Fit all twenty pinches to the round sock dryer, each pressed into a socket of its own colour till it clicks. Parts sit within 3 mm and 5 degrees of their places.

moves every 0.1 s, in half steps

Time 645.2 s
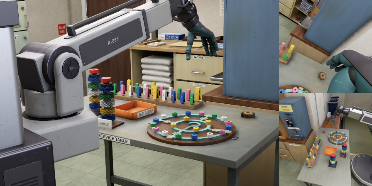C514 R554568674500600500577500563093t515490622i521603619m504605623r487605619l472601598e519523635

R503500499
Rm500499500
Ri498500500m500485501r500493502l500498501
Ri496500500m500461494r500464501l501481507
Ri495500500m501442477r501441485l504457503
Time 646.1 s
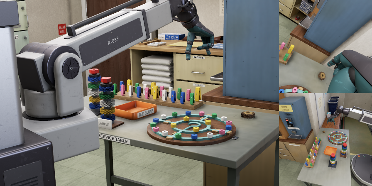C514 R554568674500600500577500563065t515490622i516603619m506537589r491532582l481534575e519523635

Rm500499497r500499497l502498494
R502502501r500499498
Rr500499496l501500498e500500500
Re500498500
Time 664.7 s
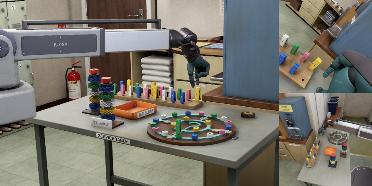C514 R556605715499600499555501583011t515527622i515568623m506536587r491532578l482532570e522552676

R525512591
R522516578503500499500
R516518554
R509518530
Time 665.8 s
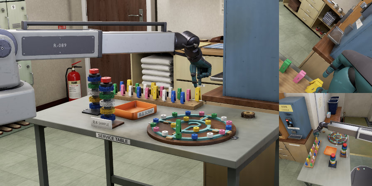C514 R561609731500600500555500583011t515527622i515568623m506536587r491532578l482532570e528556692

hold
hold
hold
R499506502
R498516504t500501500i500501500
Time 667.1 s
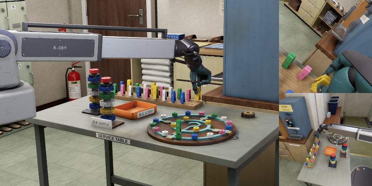C514 R561617731500600500555500583003t515533622i516565622m506536587r491532578l482532570e528563693

Rt502522490i503478494m500498496r501499496l501499497
Rt504530485i505469489m500498496l502499496
Rt503526487i504473490m500498496r500499496l502499496
R500490500t503521490i504478493m500498496r500499496l502500496
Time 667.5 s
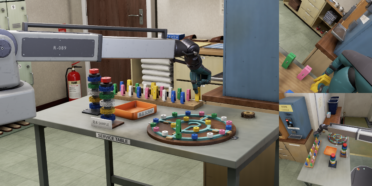C514 R561617732500600500555500583000t515536621i519563623m506534582r492530574l483531566e528563693

R501476498t503518492i502481494m501498496r500499496l501499496
R500456489t504516494i498484495m501499496r500499496l501499496
R497440475t505514495i499486496m501499496r500499496l501499496
R492444447t505514495i500487497m500499496r500499496
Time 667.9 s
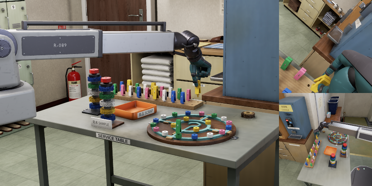C514 R560607728500600500555500583000t515535621i516563622m507532577r492529570l484530561e527555690

R489456417t504513495i501488497m500499496r500499496
R489470402497500501500t502512495m500499496r500499496l500501498
R488480400t501511496i502488497r500500496
R486488399m500500497r500500496
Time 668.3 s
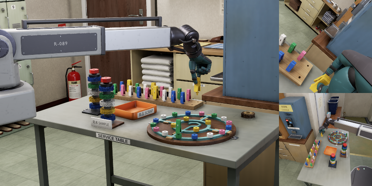C514 R557601707500600499555501583000t517535621i516564622m507531573r492528566l483530558e523549673

R487492397l500501499
R489494398497500501500t500511496i501489497m500501498r500500497
R487496397m500501498
R486500399
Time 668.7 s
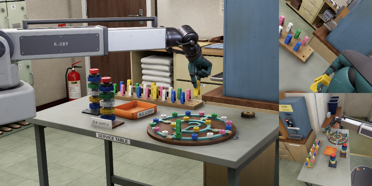C514 R554599684500600499555501583000t516535621i516564622m507532571r492529564l483531556e519547653

R486502399497500501500
R488502400
R489502398
R486504399497500501500
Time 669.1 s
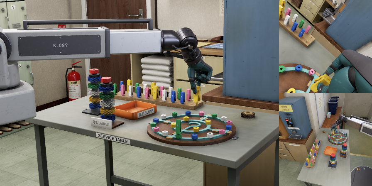C514 R551600662500600498555502583000t516535621i516564622m507533570r492529564l483531556e515548634

R486506399
R486510399496500500500
R487514401
R489520411
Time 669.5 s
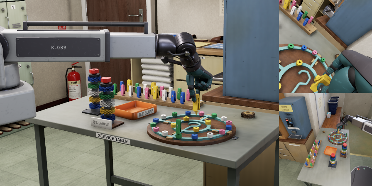C514 R547602640500600497555503583000t516535621i516564622m507533570r492529564l483531556e511549615

R492526425
R495530455
R499528482
R502516496
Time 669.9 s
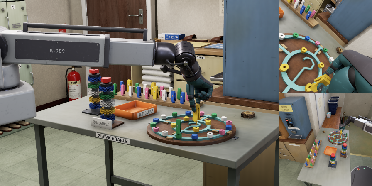C514 R546608631500600496555503583000t516535621i516564622m507533570r492529564l483531556e509554606

Rt501510497
hold
hold
hold
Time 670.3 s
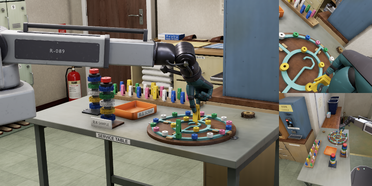C514 R546608631500600496555503583000t516535622i516563622m507533570r492529564l483531556e509554606

hold
R501502503
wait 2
R499500502
hold
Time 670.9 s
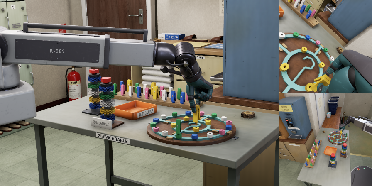C514 R546608631500600496555503583000t516535622i516563622m507533570r492529564l483531556e509554607

Rt500511496
R501504498504500502500
R501510498506500500500
R500512500
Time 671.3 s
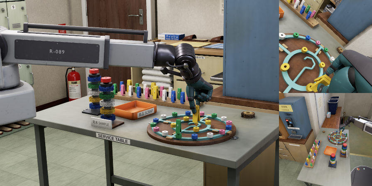C514 R546609631499600499555502583000t515535622i516563622m507533570r492529564l483531556e509556605

R500512500
R502512501
R501510503
R501506503
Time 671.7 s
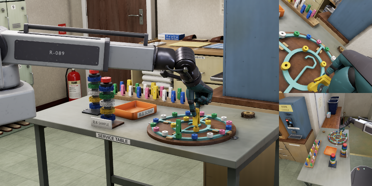C514 R546612631500600499555501583000t515535622i516563622m507533570r492529564l483531556e509558605

hold
hold
R502508501t502515494i503485496m500500501l501500501
R502516501t504527487i505472490m500500502r499501500l501500503
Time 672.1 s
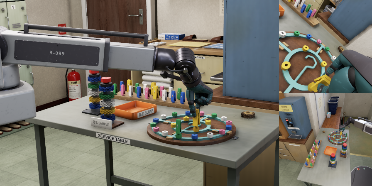C514 R546613631500600499555501583000t515535621i516563622m507533570r492529564l483531556e509558605

R500522500t506536478i508462482m500500501l501500502
R499526502i507461482r500501499
R502528501t506535478m500500499r500500498
R502528501499498502500l501500500
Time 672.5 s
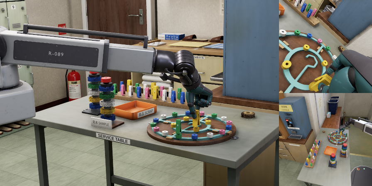C514 R546614631500600500556500583000t515537620i516563622m507533571r492529565l483531557e509560605

R502520501t506535479m500500499
R502512501
hold
hold
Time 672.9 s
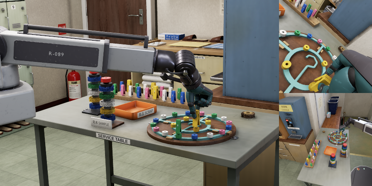C514 R546614631500600500555500584000t515536620i516563622m507533570r492529565l483531557e510560605

hold
R502502501
R502494501
hold
R499496502
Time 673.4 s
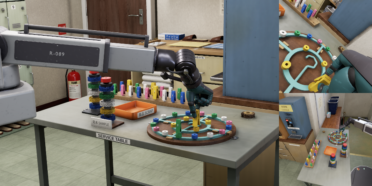C514 R546613631500600499555501584000t515536621i516562622m507533570r492529565l483531557e510559605

hold
hold
hold
R502502501t502520491i503480493r500500499
R502504501t500501500i500501500r500500499l501500500
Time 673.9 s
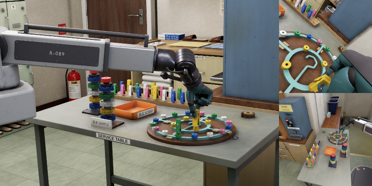C514 R546613631500600499555501584000t515535621i516563622m507533570r492529565l483531557e509559605

Rt500499500r499500500l499500500
R500498500r499500500l499500500
R500490500t500500499i500500501r499500500l500500501
R500478504t500500499r501500500l501500500
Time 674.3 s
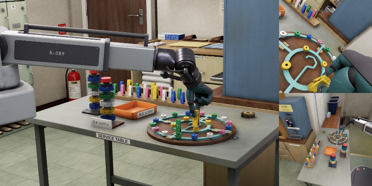C514 R546612631500600499555501584000t515534621i516565623m507533570r492529565l482531557e509558605

R495466517t500495499i499504500m500500501r501500501l501500501
R490460535t500493500m500502505r500501506l500500506
R483472562t500493501m499502510r499501507l500500505
R476488588t500496502i500501500m499501507r499501505l500501509
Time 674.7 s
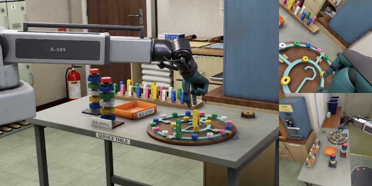C514 R543605641499600499555501584009t515527621i515569623m507534577r492530571l483531562e507552612

R475494602t500499501m499502510r499501503l500500504
R478498604r500500505l499501505
R483500603t500501500m500501506r500501504l499501504
R487500603m500501503
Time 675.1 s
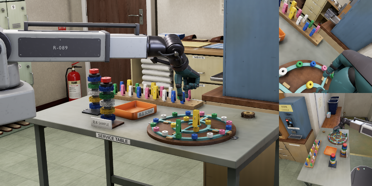C514 R538604664499600498555502584010t515527622i515568623m506535585r492530576l482532567e503551630

R491498605503502499500m500501502r500501502l500501504
R495500604
R499500606r500500501
R502502605
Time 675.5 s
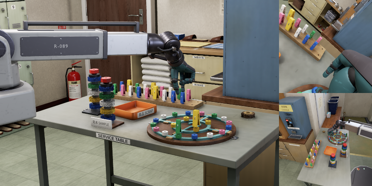C514 R537604687500600499556501583011t515527622i515568623m506536586r492531578l481532570e502551649

R507502603
R511504604
R513504603
R517506600
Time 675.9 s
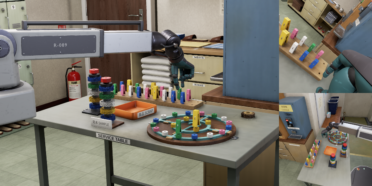C514 R540605710500600499556501583011t515527622i515568623m506536586r492531578l481532570e506552669

R520510593503500499500
R519514579
R516516556
R510514532
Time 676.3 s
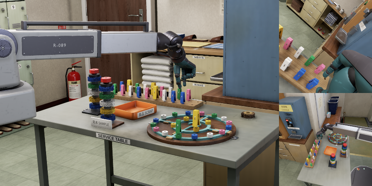C514 R543608725500600500556500583011t515527622i515568623m506536586r492531578l481532570e510555685

R505508513
hold
hold
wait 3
R502500496
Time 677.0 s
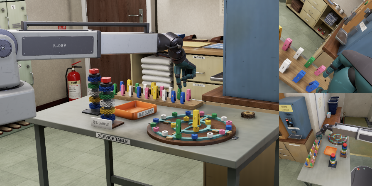C514 R543609726500600500556500583011t515527622i515568623m506536586r492531578l481532570e511556686

hold
hold
hold
R499512502
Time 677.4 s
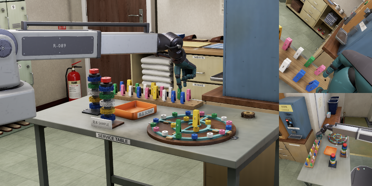C514 R543609726500600500556500583011t515527622i515568623m506536586r492531578l481532570e511556686

R498524504t500501500i500499500
R498538504t500505500i500496500
R499546502
R502538501i501495499
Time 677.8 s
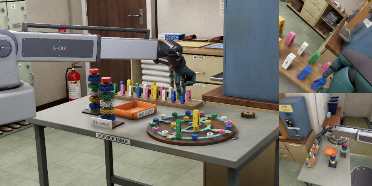C514 R543618726500600500556500583005t515531622i515565623m506536586r492531578l481532570e511562687

R503526499t500504500i501495499
R501514498t500504500i501497499
R500508500t500504500i500502500
Rt500504499
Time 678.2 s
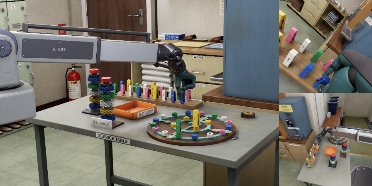C514 R543620726500600500556500583001t515534622i516564622m506536586r492531578l481532570e511566687

Rt502514494i502488497m500499497r500499497l501499498
Rt503524488i504475491m500498496r500499496l502499496
Rt504526486i505470488m500498496r500499496
R501498498t503522489i503475491m500498496r500499496l502500496
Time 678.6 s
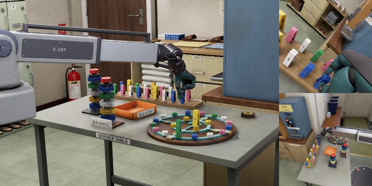C514 R543620726500600500556500583000t515538620i517562622m506535583r492530575l483531566e511566687

R501488498t502518492i502480494m500498496r500499496l502500496
R499476497t502515494i501483495m500499496r500499496
R495456487t504512495i497486496m500499496r500499496l501499496
R488440471t505511495i500487496m501499496r500499496l500499496
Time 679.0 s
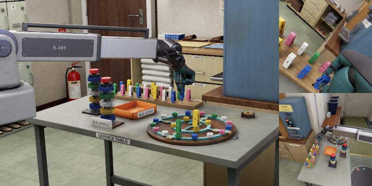C514 R542613724500600500556500583000t514538621i517563622m506533578r492529571l484531562e510561686

R474444444t504510496i500489497m501499496r500499496
R465460418t503509497m500499496r500499496l500500497
R462474404t502509497m500499496r500499496
R464482400499500502500i502488497m500499496r500500496l500501498
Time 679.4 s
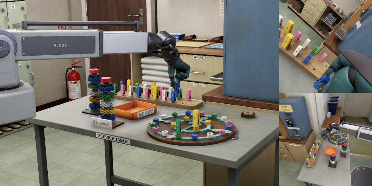C514 R534605707500600500556499583000t516536621i516562622m507532573r492528567l483530558e502553671

R469486398i502489497m500500497
R474490396m500500497
R479496394m500501498r500501498
R486498392t500510497
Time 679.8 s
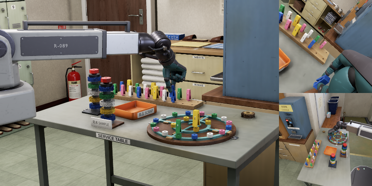C514 R529603684500600501556499583000t516536621i516562622m507532570r492528565l483531556e494551651

R493500393i501490498
R497500393
R502502392497500501500
R508502393t501513496i502486497
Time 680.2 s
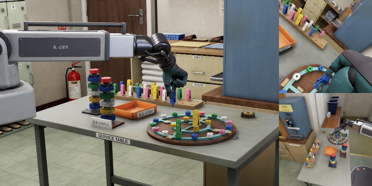C514 R528603660500600500556500583000t516536622i516562622m507533570r492529564l483531556e492550631

R514502393
R520504396
R524506395t502516495
R530508398497500501500
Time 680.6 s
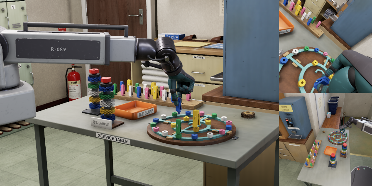C514 R532604637500600500556500583000t515535623i516560622m507533570r492529564l483531556e495551612

R535510400
R539514401
R539518412
R535524426
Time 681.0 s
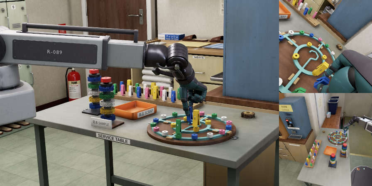C514 R540607617500600500556500583000t515535623i516560622m507533570r492529564l483531556e502553595

R524528454
R513528479
R504518495
hold
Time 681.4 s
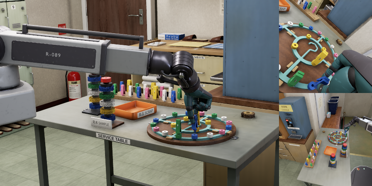C514 R542612612499600499556501583000t515535623i516560622m507533570r492529564l483531556e506558589

R501500503
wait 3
R501500503
R500500504
hold
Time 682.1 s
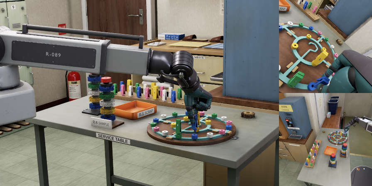C514 R542612612500600499556501583000t515535623i516560622m507533570r492529564l483531556e506558589

hold
hold
R503506503494500508500
R507510505490500513500t502517493i501489497
R507510505494500510500
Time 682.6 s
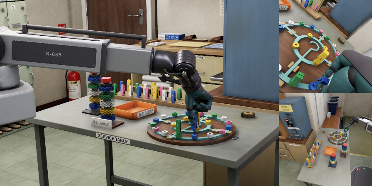C514 R542613613494600496555507583000t515535623i516560622m507533570r492529564l483531556e508557591

R503510503
R499512502
R500512500
R502508501
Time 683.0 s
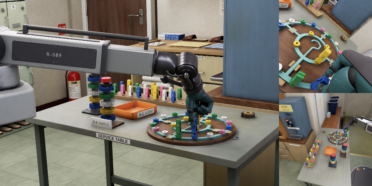C514 R542615613493600495555508583000t515536623i516561622m507533570r492529564l483531556e509559592

hold
hold
hold
R500506500t504526488i504478493m500500502l501500502
R500514500t506538478i507465484
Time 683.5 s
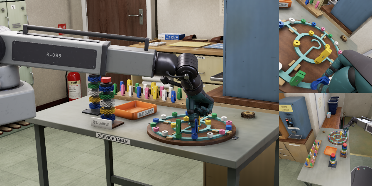C514 R543616613493600495555508583000t515536623i517561622m507533570r492529564l483531556e509560592

R502520501t507541474i507462480m500500501
R501528503t508543473i505460478l500500501
R502530501t509543473m500500499
hold
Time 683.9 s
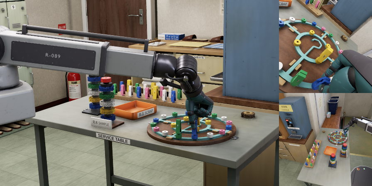C514 R542617613493600495555508583000t512536622i517559622m507533571r492529565l483531557e510561592

R503522499
R503514499
R503512499
hold
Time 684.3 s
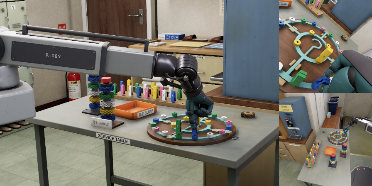C514 R542617613493600495555508583000t512536622i517559622m507533571r492529564l483531557e510561592

hold
R502502501
R502494501
R503494499
hold
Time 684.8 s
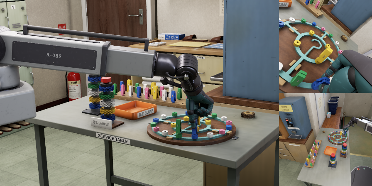C514 R542616613493600495555508583000t512536622i517560622m507533571r492529564l483531557e509560592

R502496501
hold
hold
hold
R503502499t505526488i504476491l501500500
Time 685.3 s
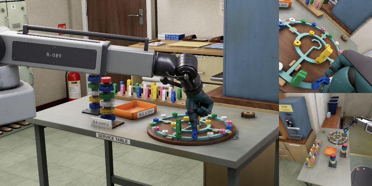C514 R542616613493600495555508583000t512537622i517560622m507533571r492529564l483531557e509560592

R503504499t500503499i500498499r500500499l501500500
Rt500499500i500501500r500500501l499500500
R502498501r500500501l500500501
R502488501t500499500r499500500
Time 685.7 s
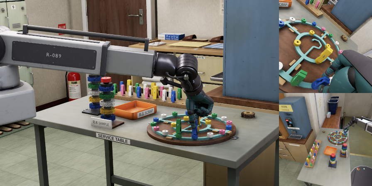C514 R542616613493600495555508583000t512534623i516562622m507533571r493529565l482531557e509560592

R503474503i500500501r500500499l501500500
R502450512t500496499i499503500r500500499
R501434529t502492499i499507501m500500506r500500504l500500506
R505442561t502494499m500501506r500499506l500500505
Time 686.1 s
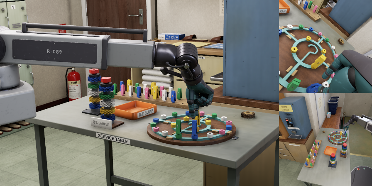C514 R543606615493600495555508583003t512531622i516565623m507533571r493529566l483531558e509551594

R507462592501500498500t503497500i500503500m499502511r499502509l500501509
R507480609i500499500m499502507r499502506l500501505
R507492613503500497500m499502506r499501504l500501505
R509498614m500501503r500501503
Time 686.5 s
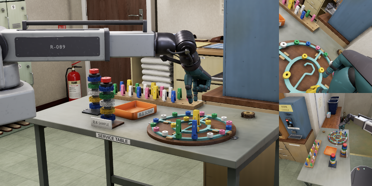C514 R544600637494600495555507583008t515528622i516567623m506535582r492530574l482532566e510547612

R509500612m500501503r500501503l500501502
R508502612503500497500m500501504l500501502
R508502612l500500504
R508500612l500500503
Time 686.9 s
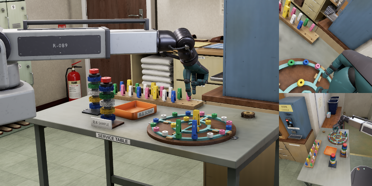C514 R546600662496600496556505583008t515528622i516566623m506536586r492531577l482532569e512547632

R508500612503500497500
R508502612
R508502612
R509502612503500497500
